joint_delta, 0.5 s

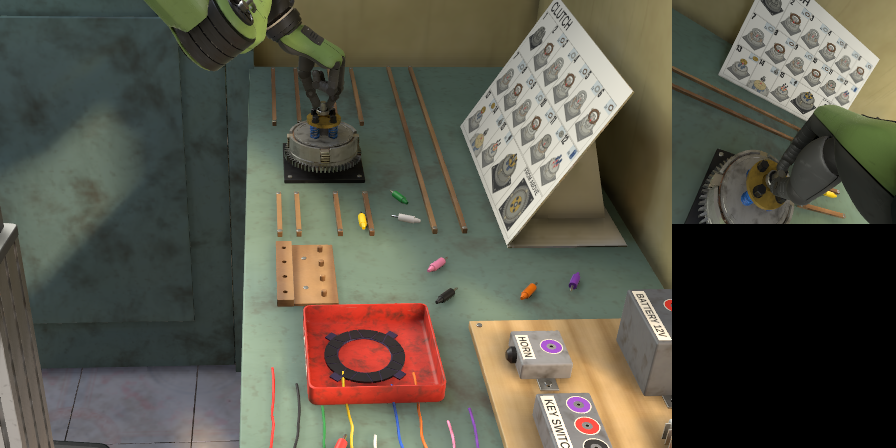R joints -2 40 90 -94 97, 366 -521 123, -3 -5 -100, -14 -99 5, 1, tips 15 34 124, 16 58 126, 7 44 68, -10 42 61. Torso joints 918. Base. Camera -1148 -604 814, 85 3 -53, 5 -100 3

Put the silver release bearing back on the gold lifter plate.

R498493482525499499t501502500i501497499m500500501r500499501 B500500500
